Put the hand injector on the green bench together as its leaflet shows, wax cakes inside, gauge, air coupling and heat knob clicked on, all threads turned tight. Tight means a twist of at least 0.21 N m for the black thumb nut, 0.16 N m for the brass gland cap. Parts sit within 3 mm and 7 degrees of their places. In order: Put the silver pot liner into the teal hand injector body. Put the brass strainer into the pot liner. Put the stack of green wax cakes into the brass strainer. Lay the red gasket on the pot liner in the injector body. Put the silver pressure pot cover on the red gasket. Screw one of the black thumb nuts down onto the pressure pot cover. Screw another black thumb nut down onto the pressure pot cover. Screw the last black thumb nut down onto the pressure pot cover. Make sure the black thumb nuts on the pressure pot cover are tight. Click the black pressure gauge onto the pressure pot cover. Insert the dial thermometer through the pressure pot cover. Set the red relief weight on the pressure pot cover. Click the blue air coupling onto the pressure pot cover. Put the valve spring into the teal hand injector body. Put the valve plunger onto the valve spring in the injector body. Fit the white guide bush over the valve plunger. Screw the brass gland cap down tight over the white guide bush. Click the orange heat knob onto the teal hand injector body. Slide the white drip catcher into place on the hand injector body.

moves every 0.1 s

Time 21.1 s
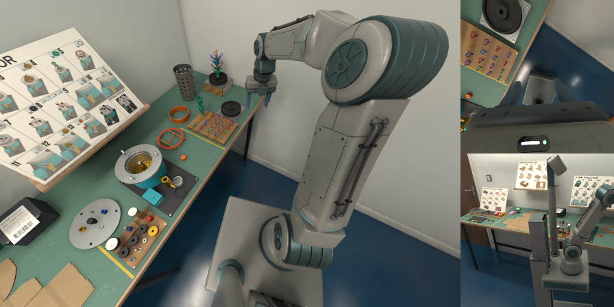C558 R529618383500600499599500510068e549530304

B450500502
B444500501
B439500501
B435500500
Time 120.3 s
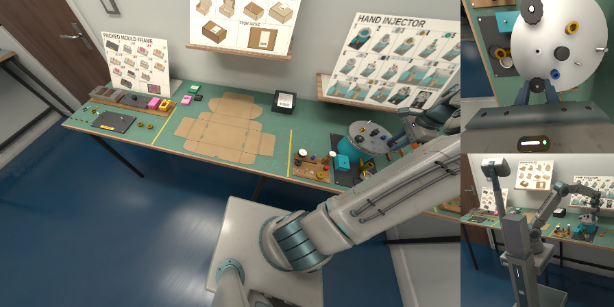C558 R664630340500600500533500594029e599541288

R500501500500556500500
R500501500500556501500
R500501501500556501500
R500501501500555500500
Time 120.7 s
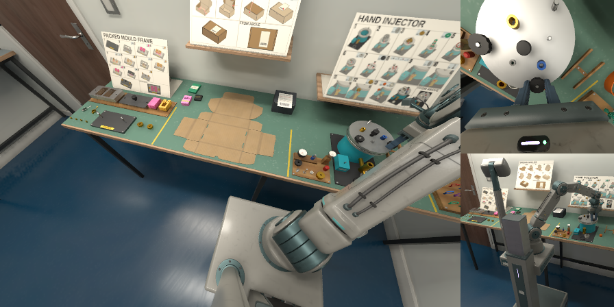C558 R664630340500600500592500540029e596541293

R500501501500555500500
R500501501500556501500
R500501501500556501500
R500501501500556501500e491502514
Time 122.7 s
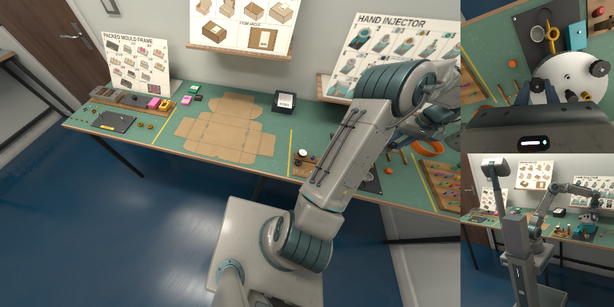C558 R664630340500600500415500553029e580551320

R499502500500555501500
R499502500500552501500
R499502500500533501500
R499502500500513501500
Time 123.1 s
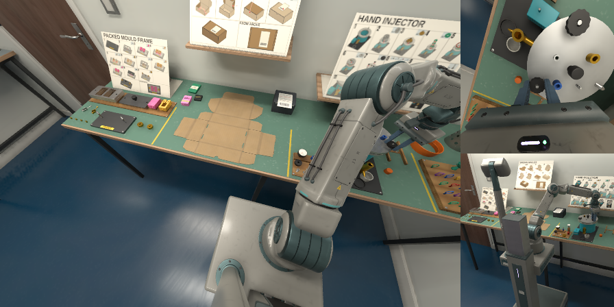C558 R664630340500600500468500595029e578555324

hold
hold
R499502500500499501510
R499502500500499500509
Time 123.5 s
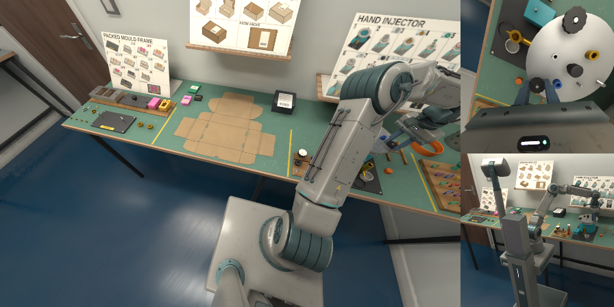C558 R664630340500600500471500596031e578555324

hold
hold
R501500500500496501500
R501500500500477501500
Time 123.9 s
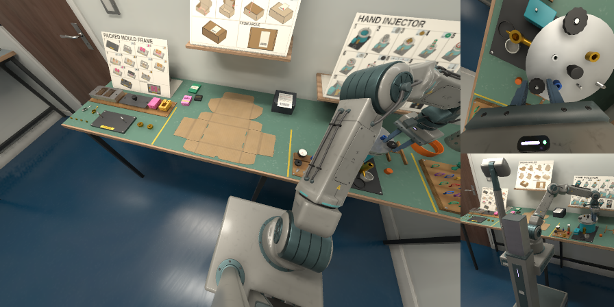C558 R663631340500600500468500595038e578555324

R500500500500456500500
R500499499500446499500
R500500499500445499500
R500500500500445500500
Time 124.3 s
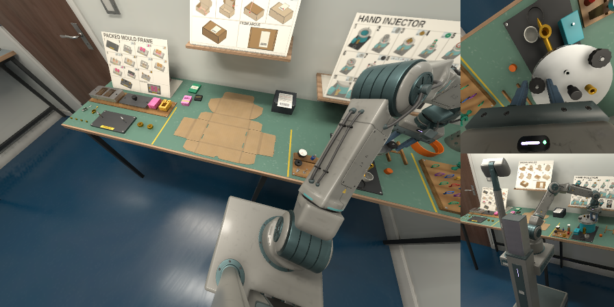C558 R664631340500600500414500551038e581550319

R500499500500444500500e506493489
R500499500500444500500
R499500500500445500500
R500500500500445500500
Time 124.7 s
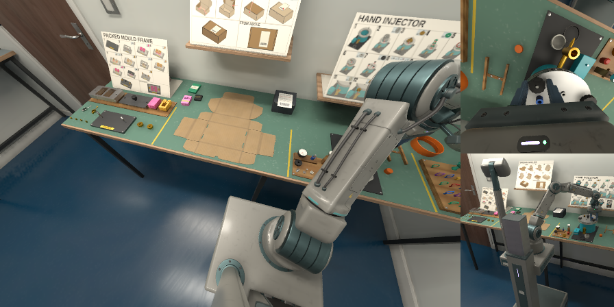C558 R664631340500600500404500472038e583547314

R500500500500444500500
R500499500500444500500
R500499500500445500500
R500500500501445500500
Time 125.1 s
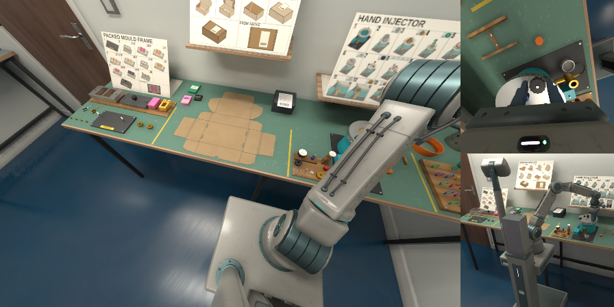C558 R663631340500600500455500410038e586544308

R500500500500444500500
R500500499500444500500
R500499500500445500500
R500500500500445500500
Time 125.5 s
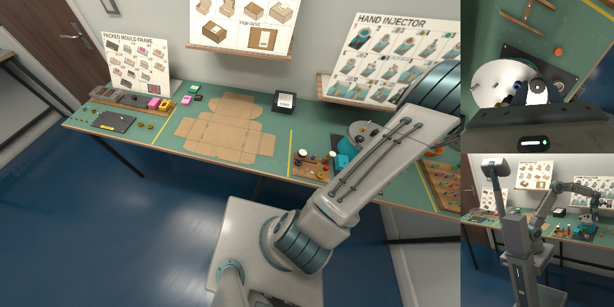C558 R664631340500600500535500406038e590542303

R500500500500444500500
R500500500500444500500
R500499500501445500500
R500500500501445500500
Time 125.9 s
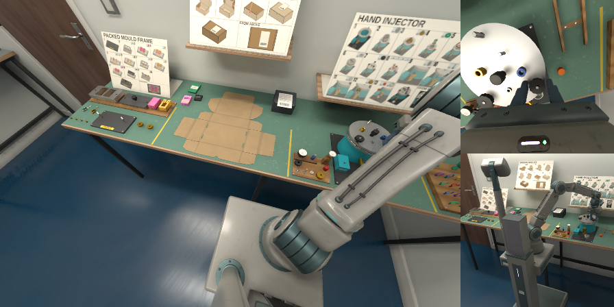C558 R664631340500600500593500462038e593541297

R500500500500445499500
R500500500500444499500
R500500500500444500500
R500500499500445500500
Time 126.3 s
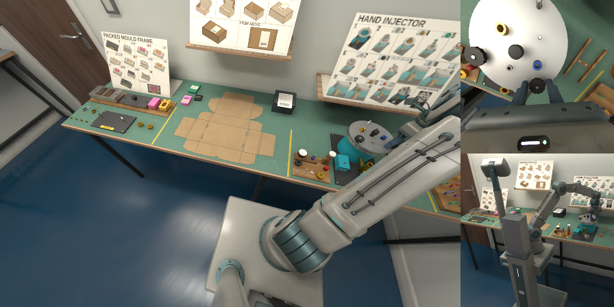C558 R664631340500600500591500542038e596541293

R500500500500445499500
R500500500500444499500
R500500500500448500500
R500500500500467500500
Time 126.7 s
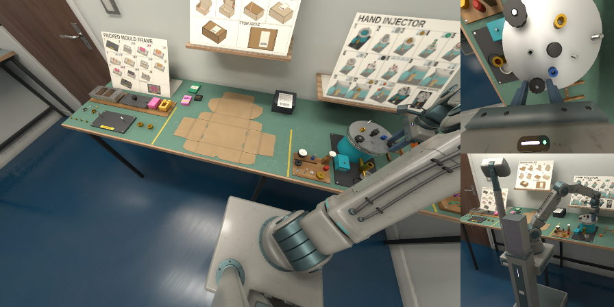C558 R664631340500600500533500594038e600541288

hold
hold
R500500500500500500485
hold
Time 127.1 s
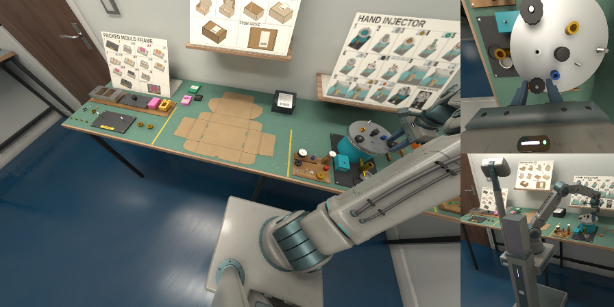C558 R663631340500600500523500597031e600541288

hold
hold
R500500500500501500492
hold
R500500500500500500500
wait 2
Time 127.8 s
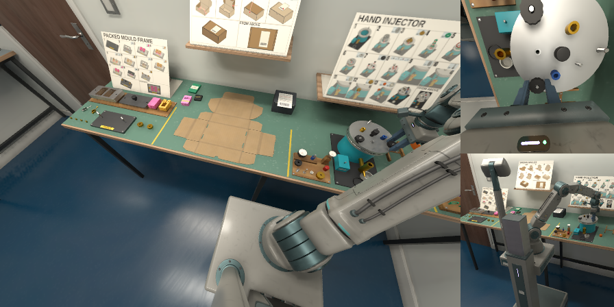C558 R663631340500600500523500597031e600541288

R500500500500523500500
R500500500500546500500
R500500500500556500500
R500500500500557500500
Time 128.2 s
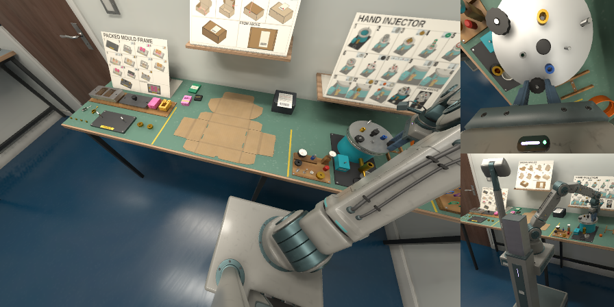C558 R663631340500600500569500572031e598541291

R500500500500557501500
R500500500500557501500
R500500500500557500500
R500500500500556500500
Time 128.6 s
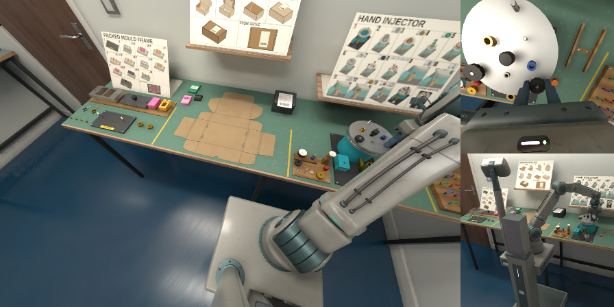C558 R663631340500600500600500496031e594541295

R500500500500556501500e491502515
R500501500500557501500
R500501500500557501500
R500501500500557501500
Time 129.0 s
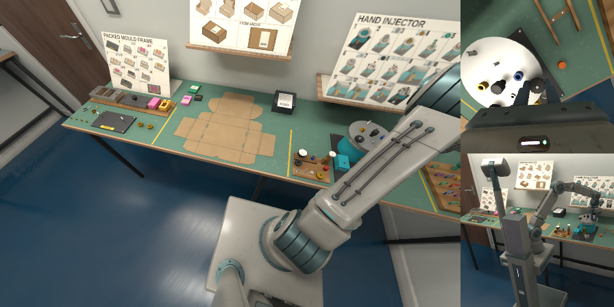C558 R664631340500600500564500423031e591542301

R500501500500557501500
R500501501500556501500
R500501501500556500500
R500501501500557500500
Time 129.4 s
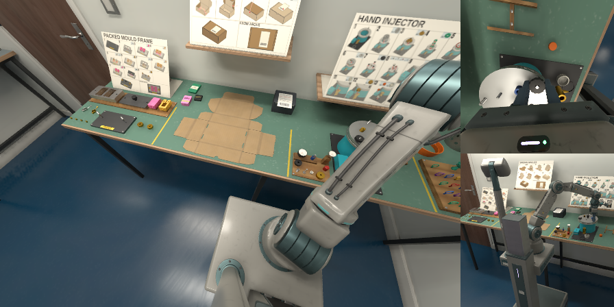C558 R664631340500600500487500401031e588544306

R500501500500557500500
R500501500500556500500
R500501500500556500500
R500501501500557500500
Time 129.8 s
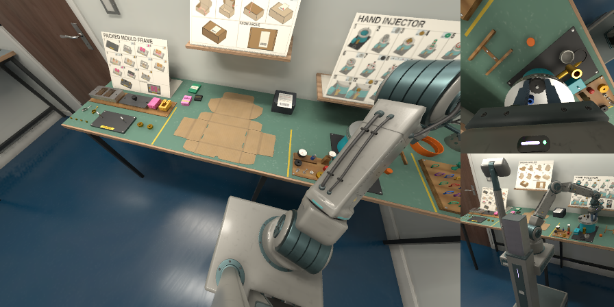C558 R664631340500600500418500443031e584546311

R500501501500557500500
R500501501500557501500
R500502501500557501500
R500502500500556500500
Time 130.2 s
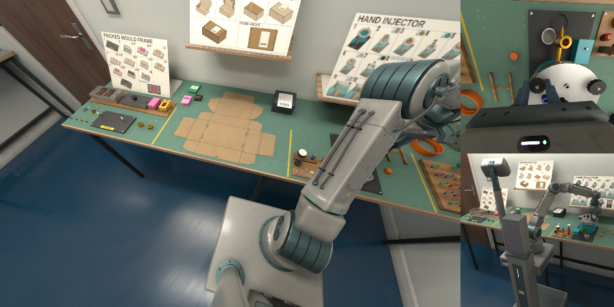C558 R664631340500600500403500524031e582549317

R500502500500556500500e493512516
R500502501500553501500
R500502501500534501500
hold
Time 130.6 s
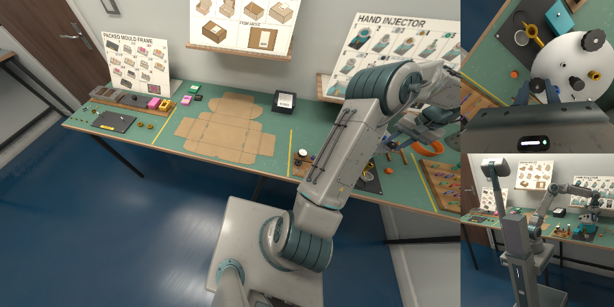C558 R664631340500600500441500581031e579553322

R500502501500502500500
hold
hold
R500500500500500500500
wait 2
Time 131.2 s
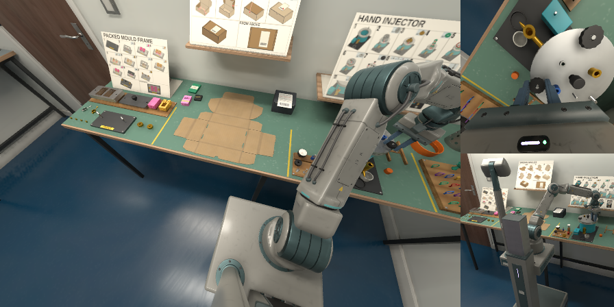C558 R664631340500600500443500582031e579553322

hold
R500500500500500500510
R500500500500500500507
hold
R500500500
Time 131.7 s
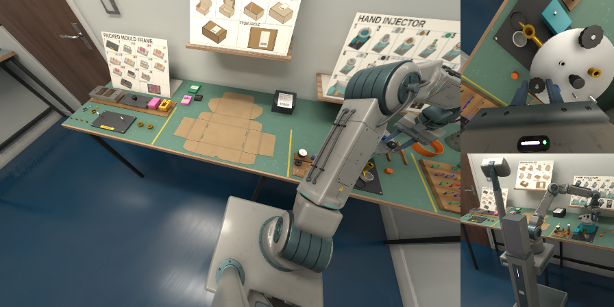C558 R664631340500600500443500582038e579553322

R500499500
R500490500500499500500
R499477500
R495471499500495500500
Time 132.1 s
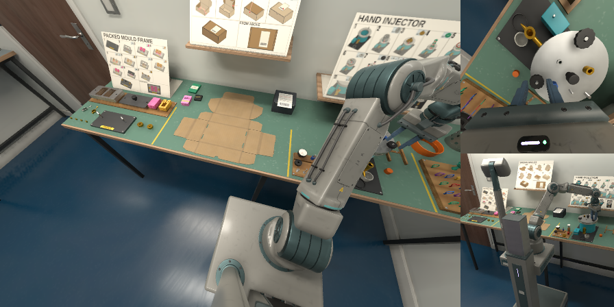C558 R663625340500600500442500582038e579552321

R489473499500488500500
R480484499500474500500
R472496499500460500500
R467503498500453500500
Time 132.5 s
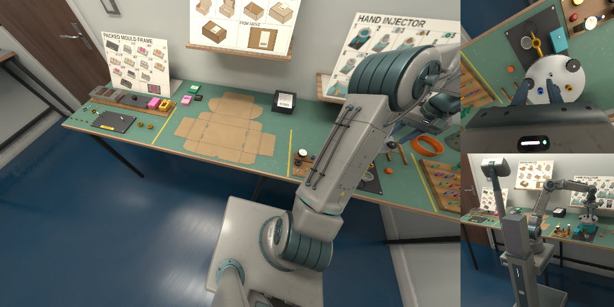C558 R654620340500600500413500548038e572544316

R464506499500451500500
R463508499500450500500
R463508498500450500500
R463508498500450500500
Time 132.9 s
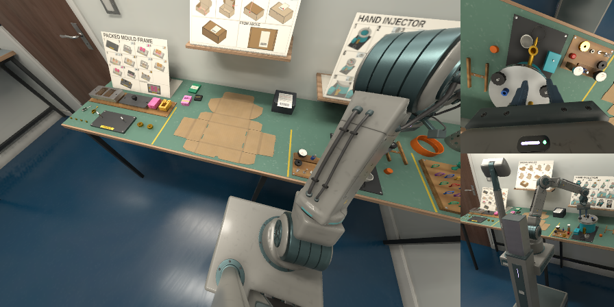C558 R638623339500600500403500477038e564534306

R463507498500450500500
R463507498500450500500
R464507498500450500500
R463508499500450500500
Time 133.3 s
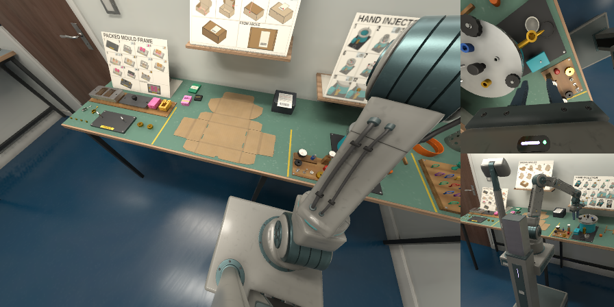C558 R623626338500600500444500417038e559527294

R463508499500450500500
R463508498499450500500
R464507498499450500500
R464507499500450500500
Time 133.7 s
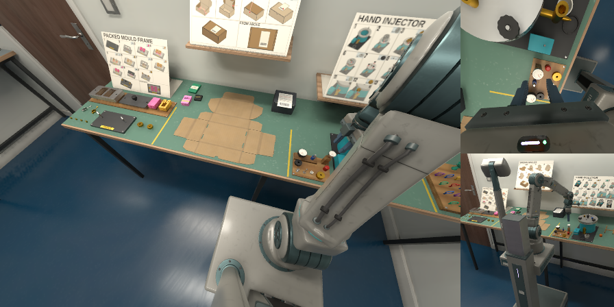C558 R607629337500600500515500401038e556523285

R463508498500450500500
R463508498500450500500
R464508499500451501500
R465508498500451501500
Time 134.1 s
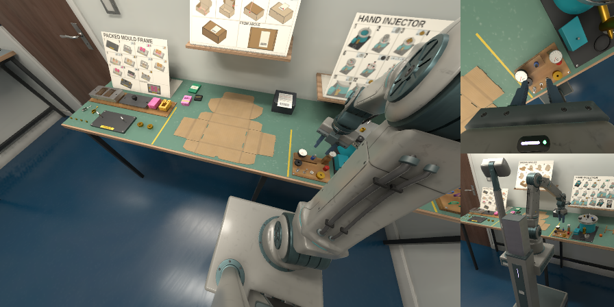C558 R591633337500600500577500437038e553521279

R467510498500451500500
R471515498500457500500
R476521499500466500500
R484524500500480500500
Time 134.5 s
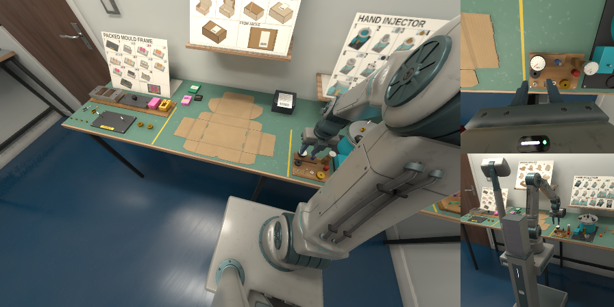C558 R580640336500600500599500490038e552521278

R492523500
R497516500
hold
hold
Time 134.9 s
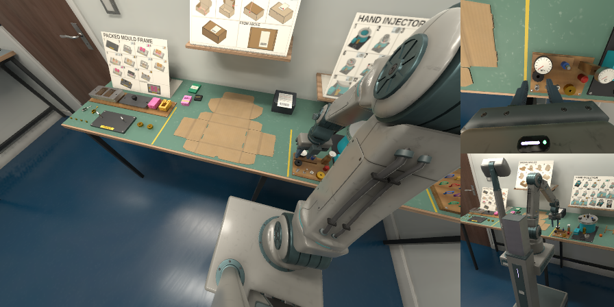C558 R578646336500600500600500492038e552522283

hold
R501509499500500500500
R501518498
R501522499
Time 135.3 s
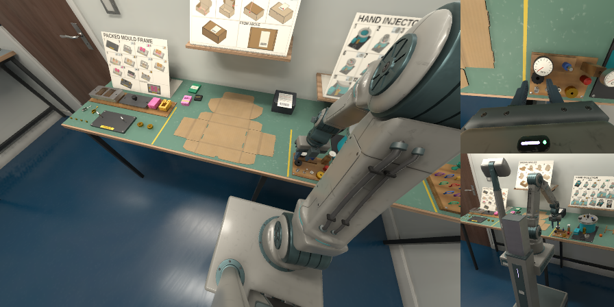C558 R579651335500600500600500492038e553523285

R501520499
R500519500
R500518500
R500513500
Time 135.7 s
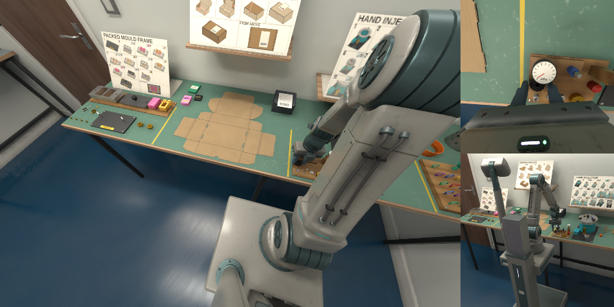C558 R579659335500600499600500492038e555526293

R500507500
R500502500
hold
R500500499500500500486
